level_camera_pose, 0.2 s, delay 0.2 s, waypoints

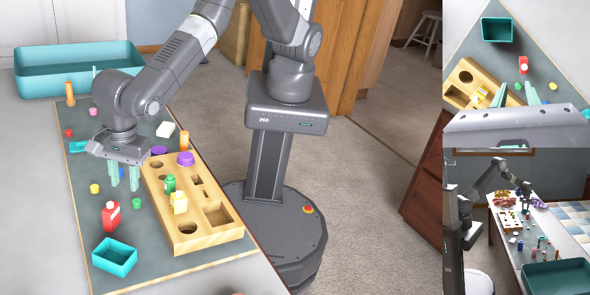R -172 566 692, 1 100 0, -96 1 29, 37. Base. Camera 1400, 4 55 83, 100 -8 0
R457641423501600500404501529037 B500500500

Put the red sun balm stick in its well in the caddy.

R451644418500600500405500530037
